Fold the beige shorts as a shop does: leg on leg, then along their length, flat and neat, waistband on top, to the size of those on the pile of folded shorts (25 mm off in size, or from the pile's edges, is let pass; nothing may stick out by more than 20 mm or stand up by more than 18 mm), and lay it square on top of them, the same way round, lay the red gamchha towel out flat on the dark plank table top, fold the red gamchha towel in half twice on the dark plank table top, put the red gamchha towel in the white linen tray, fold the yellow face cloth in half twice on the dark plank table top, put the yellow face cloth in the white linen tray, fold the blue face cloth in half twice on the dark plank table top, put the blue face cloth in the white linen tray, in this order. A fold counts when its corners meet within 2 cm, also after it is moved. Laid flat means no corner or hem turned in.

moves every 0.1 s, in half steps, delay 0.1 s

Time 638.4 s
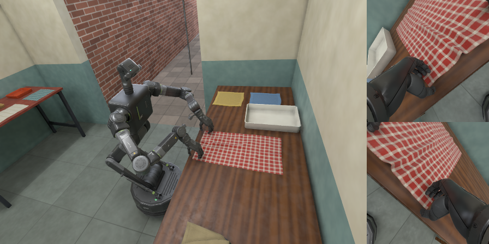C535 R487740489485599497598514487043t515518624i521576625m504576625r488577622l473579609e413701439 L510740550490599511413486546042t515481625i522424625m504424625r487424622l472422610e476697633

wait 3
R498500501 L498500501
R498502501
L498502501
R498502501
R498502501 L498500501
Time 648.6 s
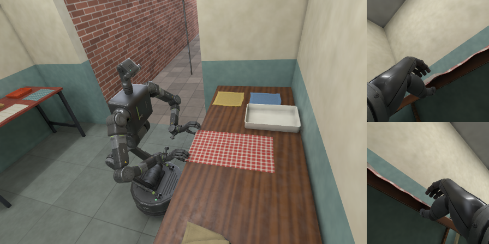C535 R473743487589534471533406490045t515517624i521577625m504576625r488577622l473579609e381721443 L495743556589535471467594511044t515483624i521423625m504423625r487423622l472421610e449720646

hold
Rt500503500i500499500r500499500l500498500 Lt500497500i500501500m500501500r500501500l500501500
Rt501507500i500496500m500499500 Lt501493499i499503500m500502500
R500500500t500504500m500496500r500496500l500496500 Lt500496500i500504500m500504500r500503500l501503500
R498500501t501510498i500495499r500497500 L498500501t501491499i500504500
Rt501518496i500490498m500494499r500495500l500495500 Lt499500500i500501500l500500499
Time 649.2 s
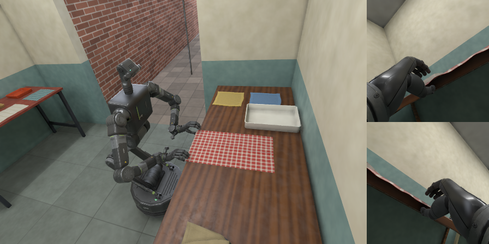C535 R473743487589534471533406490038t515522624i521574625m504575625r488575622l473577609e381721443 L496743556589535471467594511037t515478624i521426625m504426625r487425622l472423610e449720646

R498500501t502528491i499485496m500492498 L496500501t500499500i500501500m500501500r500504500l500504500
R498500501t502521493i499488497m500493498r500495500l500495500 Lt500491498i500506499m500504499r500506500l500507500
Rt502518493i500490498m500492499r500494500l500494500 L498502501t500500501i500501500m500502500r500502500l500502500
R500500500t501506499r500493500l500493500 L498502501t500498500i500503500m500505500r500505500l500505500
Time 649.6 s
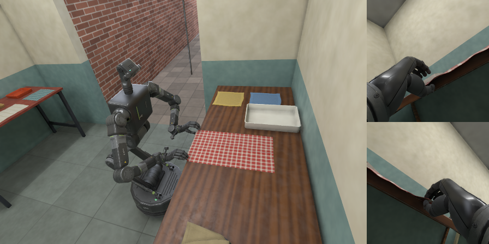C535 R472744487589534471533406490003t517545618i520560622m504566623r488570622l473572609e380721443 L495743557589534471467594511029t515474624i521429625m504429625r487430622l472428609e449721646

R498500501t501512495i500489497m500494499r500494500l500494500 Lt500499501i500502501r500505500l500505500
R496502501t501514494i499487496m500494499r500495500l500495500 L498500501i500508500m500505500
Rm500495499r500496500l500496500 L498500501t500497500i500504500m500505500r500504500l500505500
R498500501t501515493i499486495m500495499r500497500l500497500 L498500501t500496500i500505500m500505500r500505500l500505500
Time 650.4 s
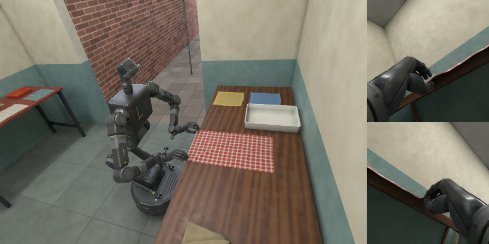C535 R472744487589534471533406490000t517548619i521559625m504556623r488558622l473559609e380722443 L494744557589534470468594511011t516467624i521440625m504440625r487441622l472439609e448721646

Rm501495498 Lt500496499i500502499m500501499
Rt501519490m501495498r500498500 Lt501488496i499506498m500503499r500505500l500505500
Rt501519490l500499500 Lt500496500i500504500m500504500l500506500
Ri498482493m500494498 Lt500500501i500502501r500506500l500506500
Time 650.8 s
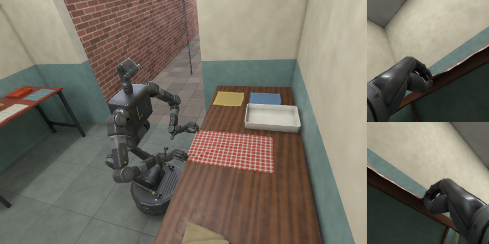C535 R471744487589534471533406490000t518548619i522559625m505556623r488555622l473557609e380722443 L494744557589534470468594511000t515460623i521445624m504444624r487445622l472443609e448721646

Rt501519490r500499500l500499500 L500500500t500499501i500504500m500504500r500506500l501505500
Rt501520489i497481492m500493497l500499500 Lt500496500i500505500m500505500
Rr500499500l500499500 Lt500495500i500505499m500505500
R500500500l500499500 Lt500493499i500506498m500506499
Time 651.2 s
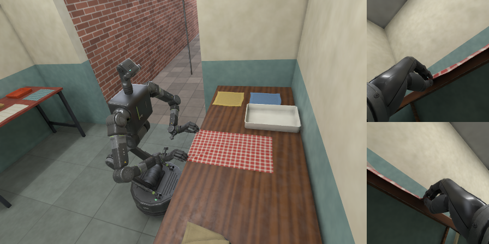C535 R471744487589534471533406490000t517549620i522559625m504555624r488553622l473555609e380722443 L494744557589534470468594511000t515461625i521447626m504448626r487452622l472450610e448721646

Ri500480492r500499500 Lt500493499m501502499
Ri501480492 Lt502482494i499509497m501506497
Lt504469486i498516493m501509495
Rt503520489 Lt505461479i497521490m501512494
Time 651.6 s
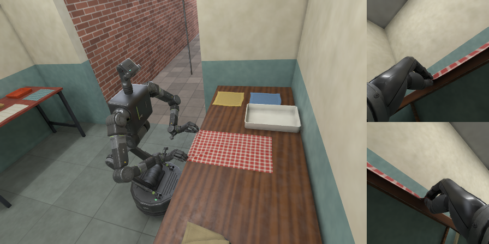C535 R471744487589534471532406490000t516549620i519559625m504554623r488552622l472555609e380722443 L493744557589533470468594511000t514461626i521450625m504449626r487453622l473451610e448721646

hold
Rl500499500
Rt502521489
hold
Rm501493497r500499500
Rt502521488i498479491
Rl500499500
Rm500493497
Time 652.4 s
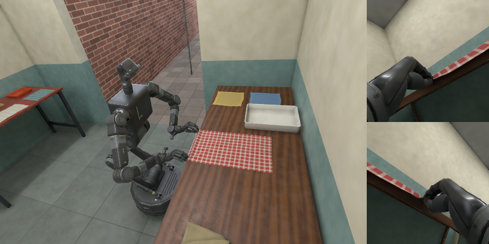C535 R471744487589534471533406490000t518550620i523559626m505554624r488551622l472554609e380722443 L493744557589533470468594511000t514458625i522450626m503450626r487453622l473451610e448721646

Rr500499500
hold
Ri496479491
R500496500 L503498501e508496499
R500488500502498499500 L503492501501500502500
R501478502i499478491 L502482499501498502500
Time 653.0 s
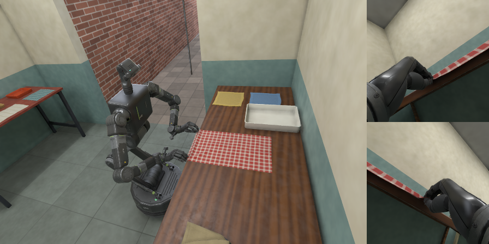C535 R471744487589534471533406490000t517550620i521559626m504552623r488551622l472553609e380722443 L493744557589533470468594511000t514458625i522450626m503450626r487453622l473451610e448721646

R501470502 L502472499501498502500
R501464502501500502500t502521488 L502466499501500504500
R504464501501500504500 L504464499502500506500
R508464499502500508500 L507464496502500508500
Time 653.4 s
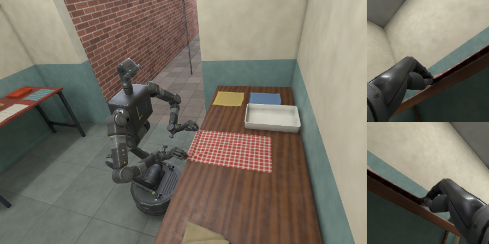C535 R471739488590535472533406489000t517551620i517559626m504551623r488550622l472553609e379720441 L494740557589535471466594511000t514458625i522450626m503452625r487453622l473451610e450719648

R510464499503500510500 L509464495503500510500
R513464496502500514500 L513464496504500513500
R517464494503500516500e513480483 L515462495503500516500
R517468494505500515500e514480485 L515466495505500515500
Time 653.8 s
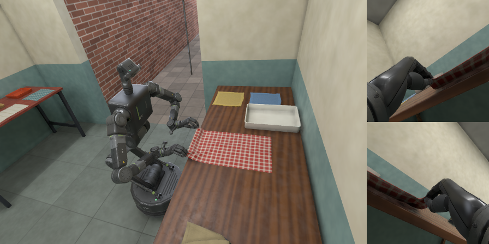C535 R473733488587541473539409487000t517551620i517560626m504551623r488550622l472553609e380718439 L495733556586542472460591513000t514458625i522450626m503451626r487453622l473451610e451716649

R514474498504500513500 L513472496504500511500
R510482497503500510500 L510482497502500508500
hold
R500496500 L502498499501500502500
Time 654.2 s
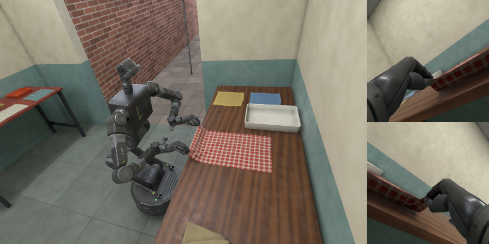C535 R476728487583549474547413485000t517551620i517560626m504551623r488550622l472553609e382715437 L498728555583550473453587515000t514458625i522450626m503451626r487453622l473451610e453714650

hold
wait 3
L498498501
hold
hold
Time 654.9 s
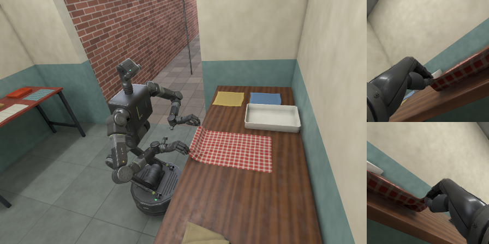C535 R475728487583550474547413485000t517551620i517560626m504551623r488550622l472553609e382715437 L498728555582550474452586515000t514458625i522450626m503451626r487453622l473451610e454713650

hold
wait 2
R506490498502500506500 L504490499501500504500
R511478496503500510500 L510478497503500510500
R518464492505500515500 L517462493505500515500e525478498
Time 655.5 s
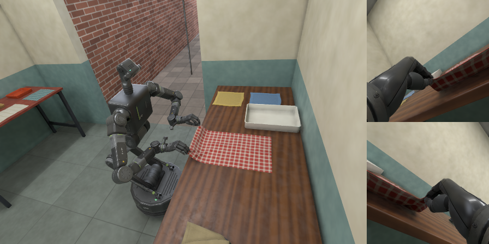C535 R476727487582552474549414484000t517551620i517560626m504551623r488550622l472553609e382715436 L498727555581552474451585516000t514458625i522450626m503451626r487453622l473451610e454713650

R522456491506500519500 L522454491506500517500e532472494
R525450492507500521500 L526450490506500519500
R527450491507500521500 L527452491507500521500
R527454491507500521500 L527454491507500521500
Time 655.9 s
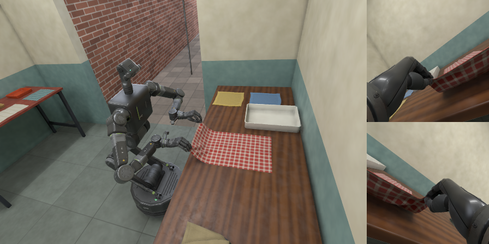C535 R480719485574563476559422480000t517551620i517560626m504552623r488550622l472553609e386711434 L502719554574562476441578519000t514457625i522450626m503451626r487453622l473451610e459709649

R527456491505502522500 L527454491507500521500
R529456493505500522500e546470494 L529456491507500521500
R529458491507500521500e546466494 L527458491507500521500
R529458491507500521500 L528458489507502521500
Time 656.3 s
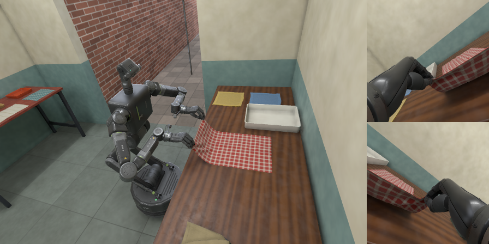C535 R486711484564574479570432478000t518552620i517560626m504552623r488550622l472553609e394706433 L508711552565573479430568522000t514457624i522450626m503451626r487453622l473451610e465703647

R529460491507500521500 L528460489507500521500
R530460490507500521500 L530462490507500521500
R530462490507500523500 L530464490507500523500e533460479
R530464490507500521500 L530464490507500521500
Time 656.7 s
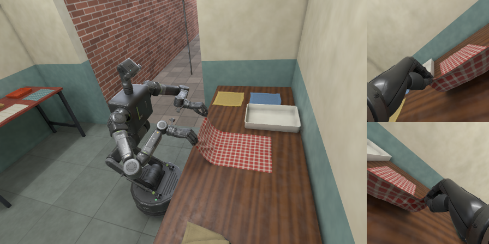C535 R491704482553583482579444474000t518552619i517560626m504552623r488550622l472553609e403699432 L513704550553583483421556526000t514457624i522449626m503451626r487453622l473451610e472697642

R530466490507500521500 L530464490507500521500
R525474492506500517500 L525472492506500517500
R517480494504500513500 L517478494504500513500t506465481m502511494
R508488498 L508488498
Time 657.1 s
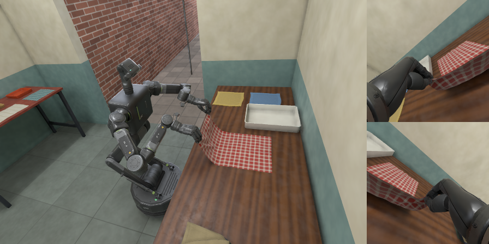C535 R497699480541590486586456472000t518552619i516560626m504552623r488550622l472553609e410694433 L519698548542590486415544528000t514457624i522449626m503451626r487453622l473451610e477690638

hold
R498496501 L498498501
hold
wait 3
R496498501
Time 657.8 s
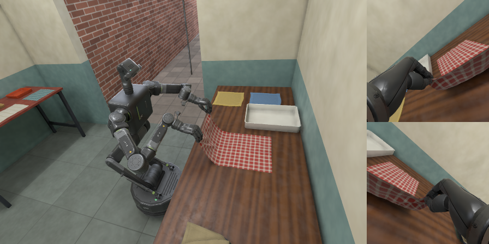C535 R497697480540591487586458472000t518552619i516560626m504552623r488550622l472553609e412693434 L519697548540591487414542528000t514456624i522449626m504451626r487453622l473451610e478689637

L496498501
hold
hold
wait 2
B505500500
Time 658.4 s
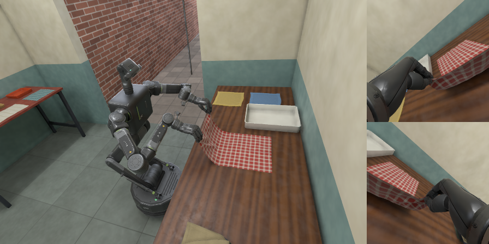C535 R497697480540591487586458472000t518552619i516560626m504552623r488550622l472553609e412693434 L519697548540591487414542528000t514456624i522449626m504451626r487453622l473451610e478689637

B514500500
B525500500
L508502498 B535500500
B544500500
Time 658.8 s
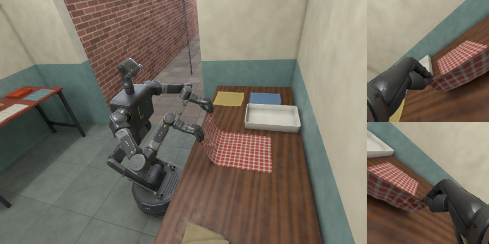C535 R501697479540591487586457472000t518552619i516560626m504552623r488550622l472553609e417693432 L523697547541590487414543528000t514456624i522449626m504451626r487453622l473451610e483689635

B551500500
B556499501
B559499501
B561500500
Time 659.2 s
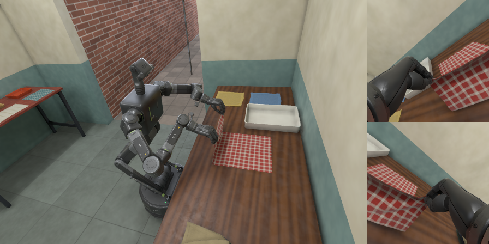C535 R522697472540591487586458472000t518552619i516560626m504552623r488550622l472553609e437693426 L544697540540591487414542528000t514456624i522449626m504451626r487453622l473451610e503689628

B561500500
B560500500
B556500501
B549500500
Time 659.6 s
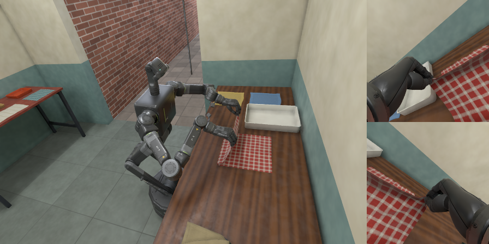C535 R548697464540591487586458472000t518552619i516560626m504552623r488550622l472553609e462693418 L569697532540591487414542528000t514456624i522449626m504451626r487453622l473451610e528689620

B541499500
B533499500
B524500500
B515500500
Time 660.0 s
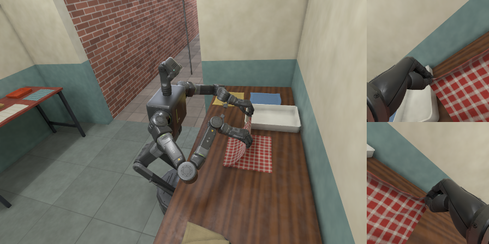C535 R565697458540591487586458472000t518552619i516560626m504552623r488550622l472553609e480693412 L587698526540591487414542528000t514456624i522449626m504451626r487453622l473451610e546689615

hold
hold
hold
R498498501
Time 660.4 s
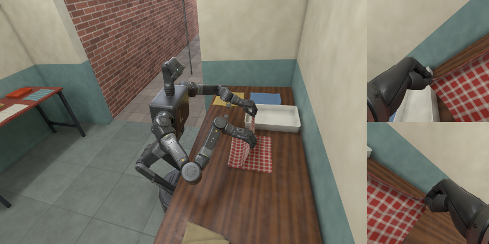C535 R569697457540591487586458472000t518552619i516560626m504552623r488550622l472553609e484693410 L590697525540591487414542528000t514456624i522449626m504451626r487453622l473451610e549689614

hold
hold
hold
hold
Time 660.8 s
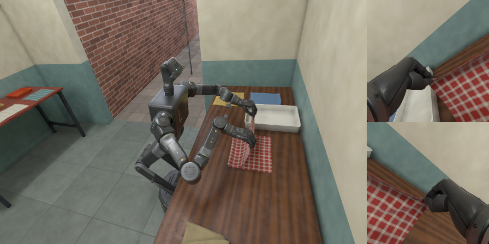C535 R569697457540591487586458472000t518552619i516560626m504552623r488550622l472553609e484693411 L591698525540591487414542528000t514456624i522449626m504451626r487453622l473451610e549689614

hold
R498498501 L498498501
hold
R498498501
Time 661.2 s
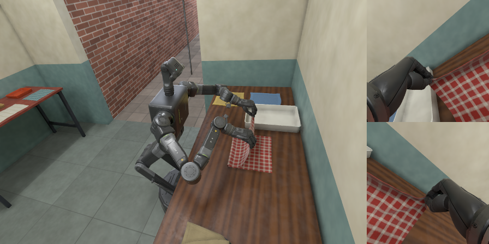C535 R569697457540591487586458472000t518552619i516560626m504552623r488550622l472553609e484693411 L590697525540591487414542528000t514456624i522449626m504451626r487453622l473451610e549689614

R492488502 L492488502
R485476505499500503500 L485476505503500501500
R473464509 L473462509
R464456512497502505500 L464456512505498503500
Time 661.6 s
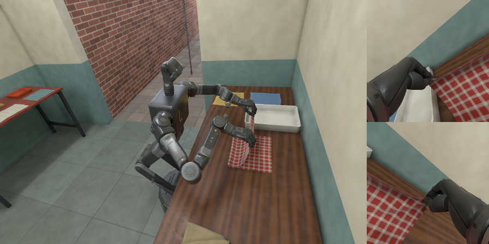C535 R568696457539591487587458472000t518552619i516560626m504552623r488550622l472553609e484692411 L589696525540591488414542528000t514456624i522449626m504451626r487453622l473451610e550688613

R458458513498502507500 L458458513506498504500
R457464516499502509500 L456464514506500506500
R457476516501500508500 L456476514505500509500
R456484514503500510500 L456484514505500509500
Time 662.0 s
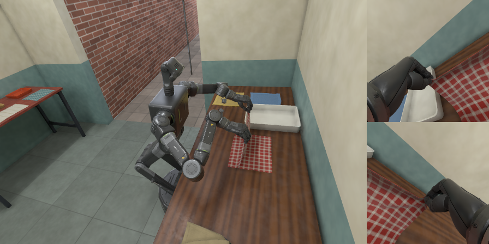C535 R560688459536592485588462472000t518552619i516560626m504552623r488550622l472553609e487688411 L582688528537592491412539529000t514456624i522449626m504451626r487453622l473451610e552685612

R450494516504500511500e503486497 L452496515504498511500
R445504518504500511500e499472490 L447506517504500511500e503484503
R450516516502500514500e493466485 L450514516504500513500e502476512
R464522512504500513500e491470484 L462520512506500513500e500472515
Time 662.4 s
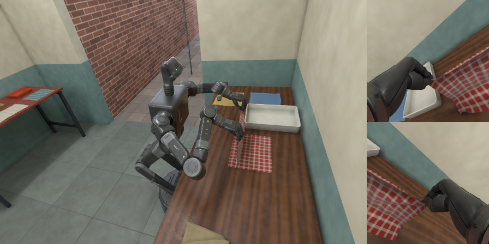C535 R551687463529595487590468471000t518553619i516560626m504552623r488550622l472553609e488685410 L573687531531595493410532529000t514456624i522449626m504450626r487453622l473451610e552682611

R485524505504500513500e489474487 L485524505504500511500e500474515
R504528499504500511500e490478488 L504528499504500511500e499486511
R521528493503500510500e493488492 L521530493503500510500
R530530490502500508500 L530530490503500510500
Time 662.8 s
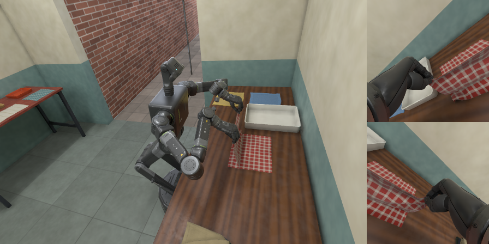C535 R546693464521597489593477470000t518553619i516561626m504552623r488550622l472553609e486680408 L568692532524597496408524530000t514456624i522449626m504450627r487453622l473451610e552678614

R536534488502500508500 L536534488502500508500
R542534487502500508500 L542534487502500508500
R548534485502500508500 L546536485502500508500
R550536484502500508500 L550538484502500508500
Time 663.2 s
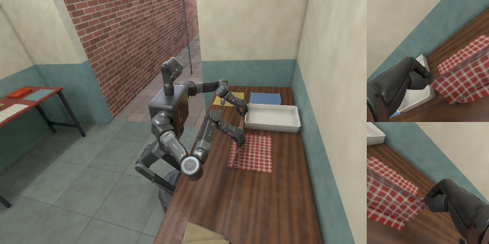C535 R553699462515598491594482470000t518553619i516561626m504552623r488550622l472553609e486681408 L575699530518598498406517530000t514456624i522449626m504450627r487453622l473451610e552681613

R549538482502500506500 L551536484502500506500
R547538483502500506500 L550536484502500506500
R548536485504500507500 L548536485502500506500
R544534486504500507500i503476490 L544536486502500508500
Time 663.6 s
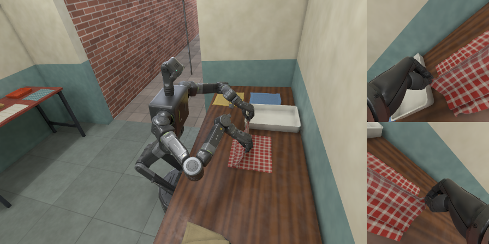C535 R563707458510599492594488469000t518553619i516561626m504552623r488550622l472553609e487684410 L586707527512599500406512531000t514456624i522449626m504450627r487453622l473451610e552684611

R540534487502500508500 L540534487502500508500
R538534488502500508500m500495498l500499500 L538534488503500510500
R538534488503500510500i493477491r500499500 L536534488503500510500
R538534488503500510500i491481492 L538534488503500510500
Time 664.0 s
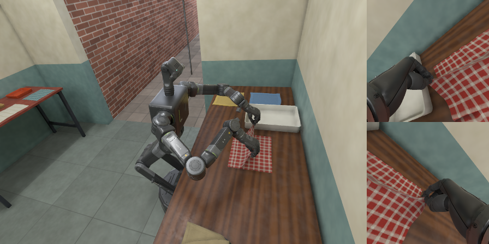C535 R572714456504600495595494469000t519555618i528556626m504548621r488550622l472552609e490686412 L594715524506600502405506531000t514456624i522449626m504450627r487453622l473451610e553686607

R538534488503500510500 L538534488503500510500
R538534488503500510500i496480491l500499500 L538534488501500510500
R530530490502500508500 L530528490501500508500
R523522493502500506500i501477490 L523522493502500506500
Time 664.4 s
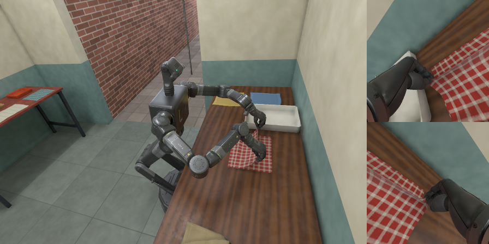C535 R580722453497600497595502469000t515556618i519559626m503548621r488550622l472551609e494688416 L602722521499600504405498531000t514456624i522449626m504450627r487453622l473451610e554688601

R511510494 L513510496
R504502499
hold
hold
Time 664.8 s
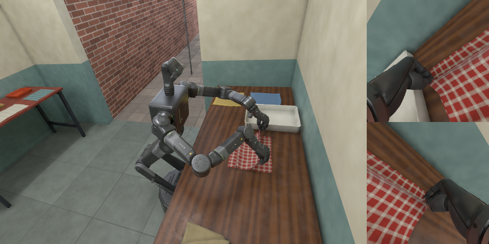C535 R583725452494600498595505469000t516556618i521559627m503548621r488550622l472551609e496689418 L605725520496600505405495531000t514456624i522449626m504450627r487453622l473451610e554688599

hold
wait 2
R494486500 L492488502
R488474502 L487474504
R481458506 L481458506
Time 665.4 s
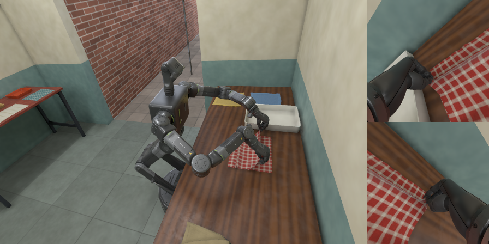C535 R583725452494600498595505469000t516556618i521559627m503548621r488550622l472551609e496689418 L605725520496600505405495531000t514456624i522449626m504450627r487453622l473451610e554688599

R474450510 L475448508
R470444510 L471444509
R469444508 L470444510
R469446508 L470448510501500502500
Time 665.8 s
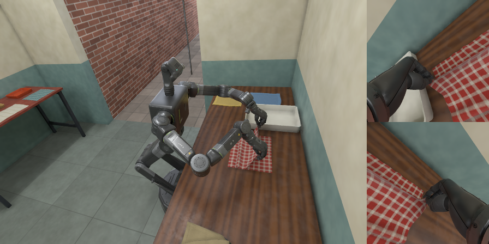C535 R578716454495600498595504469000t516555618i521559627m503548621r488550622l472551609e495686416 L601716522497600505405496531000t514456624i522449626m504450627r487453622l473451610e555685601

R470448510 L468448512
R468448510 L468448512
R466450511501500502500 L466450511
R464450512 L464452512e502474508
